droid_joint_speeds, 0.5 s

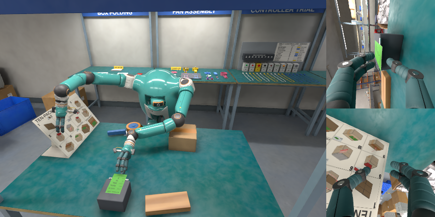R joints 125 73 -92 63 93 -88 -17, 650 -428 202, 14 -21 -97, 83 55 0, 45, tips 0 -32 146, 12 30 147, -12 30 146. L joints 95 22 -72 66 -8 -71 94, 766 2 81, 96 13 -24, -24 -2 -97, 26, tips 0 22 146, 12 -21 146, -12 -21 147. Torso joints 375. Base. Camera 1312 373 765, -86 -23 -46, -25 97 -1

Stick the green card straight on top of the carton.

[0.00, 0.00, 0.00, 0.00, 0.00, 0.00, 0.00, 0.64, 0.000, 0.000, 0.000, 0.000, 0.000, 0.000, 0.000, 0.000, 0.000, 0.01, -0.04, 0.01, -0.12, -0.01, 0.08, 0.00, 0.84, 0.000, -0.009, 0.001, 0.000, 0.007, 0.000, 0.000, 0.009, 0.001, 0.000, 0.000, 0.000, 0.000]
